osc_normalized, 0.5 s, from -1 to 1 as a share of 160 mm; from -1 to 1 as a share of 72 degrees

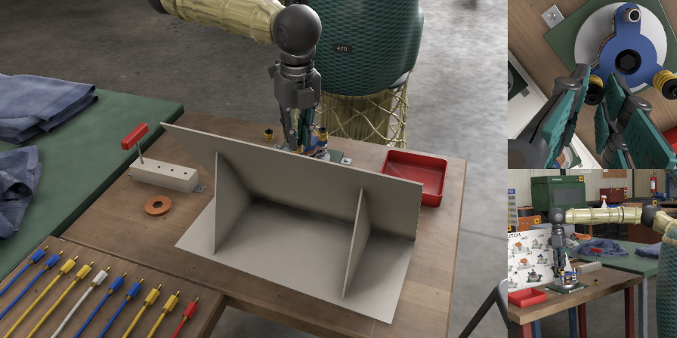R 787 43 117, 0 0 -100, -62 78 0, 17. Camera 1534 289 658, -71 -34 -62, -38 92 -7

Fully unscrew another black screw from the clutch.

[0.006, -0.002, 0.000, 0.000, -0.003, -0.001, 0.42]
